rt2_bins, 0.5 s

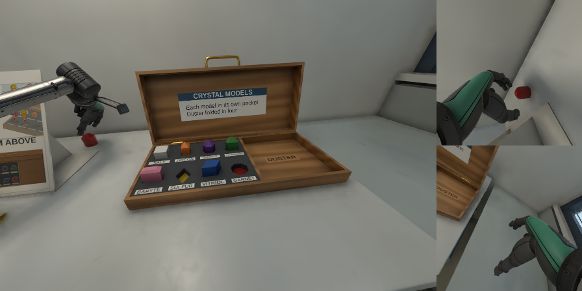R 520 -418 189, 1 0 -100, 100 1 1, 96, tips 15 -12 123, 23 106 124, 6 106 125, -10 40 66, -21 39 60. L 722 524 83, -14 62 -77, -96 -29 -5, 56, tips 15 -11 124, 24 -83 125, 6 -83 125, -10 -40 66, -22 -39 59. Base. Head 6 5. Camera 293 10 267, 85 10 -51, 9 -99 -5

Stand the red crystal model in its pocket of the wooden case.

0 128 128 128 128 128 128 0 128 128 128 128 128 128 128 128 128 128 128 128 128 128 128 142 154 119 137 108 183 105 128 128 128 128 128 128 128 128 128 128 128 128 128 128 128 128 128 128 128 128
